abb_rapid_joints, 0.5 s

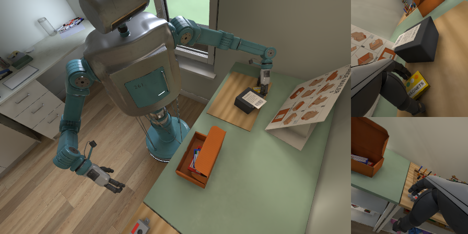R joints 1 42 12 120 60 -74 0, 424 -321 932, 1 22 -97, 95 30 8, 83, tips 15 -2 125, 21 96 126, 4 96 125. L joints -7 57 21 45 102 -69 -93, 284 652 783, 0 0 -100, -88 48 0, 76, tips 15 -1 124, 21 -92 125, 4 -93 125. Torso joints 333. Base. Camera 723 -53 1638, -53 13 -84, 44 88 -15
T_ROB_R: MoveAbsJ [1.4,41.6,12.2,120.3,60.4,-74.2,0.2], vmax, fine, tool0;
T_ROB_R: g_MoveTo 82.8;
T_ROB_R: Set_thumb [15.3,-2.0,124.6];
T_ROB_R: Set_index [20.7,95.6,125.9];
T_ROB_R: Set_middle [4.1,96.0,125.0];
T_ROB_L: MoveAbsJ [-6.6,57.4,20.9,45.3,102.2,-69.1,-92.5], vmax, fine, tool0;
T_ROB_L: g_MoveTo 76.4;
T_ROB_L: Set_thumb [15.2,-0.9,124.2];
T_ROB_L: Set_index [20.9,-91.8,125.2];
T_ROB_L: Set_middle [4.3,-92.8,125.2];
Set_torso [333.1];
Set_base [0.0,0.0,0.0];

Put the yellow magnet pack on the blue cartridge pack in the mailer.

T_ROB_R: g_MoveTo 82.9;
T_ROB_R: Set_thumb [15.5,-2.3,124.6];
T_ROB_R: Set_index [20.6,95.6,125.9];
T_ROB_R: Set_middle [4.2,96.1,125.0];
T_ROB_L: MoveAbsJ [-6.0,57.2,20.6,44.8,102.0,-69.0,-92.8], vmax, fine, tool0;
T_ROB_L: g_MoveTo 64.8;
T_ROB_L: Set_thumb [15.2,-6.9,124.3];
T_ROB_L: Set_index [20.9,-85.8,125.2];
T_ROB_L: Set_middle [4.3,-87.7,125.1];
